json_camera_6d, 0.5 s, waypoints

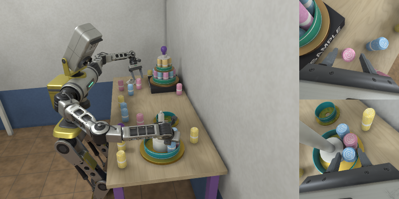R 118 216 1238, 23 37 90, 95 11 -28, 51. L -99 -189 2004, 29 96 4, -86 28 -42, 68. Base. Camera 1707, -5 -87 -48
{"right": {"position": [0.118, 0.216, 1.238], "rotation": [0.199, -0.925, 0.325, 0.953, 0.106, -0.283], "gripper": 0.051}, "left": {"position": [-0.099, -0.189, 2.004], "rotation": [0.414, -0.092, -0.906, -0.863, 0.276, -0.423], "gripper": 0.068}, "base": [0.000, 0.000, 0.000]}

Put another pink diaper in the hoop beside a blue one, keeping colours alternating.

{"right": {"position": [0.095, 0.173, 1.209], "rotation": [0.199, -0.924, 0.326, 0.953, 0.106, -0.283], "gripper": 0.051}, "left": {"position": [-0.098, -0.169, 2.015], "rotation": [0.420, -0.095, -0.903, -0.859, 0.280, -0.429], "gripper": 0.041}, "base": [0.000, 0.000, 0.000]}
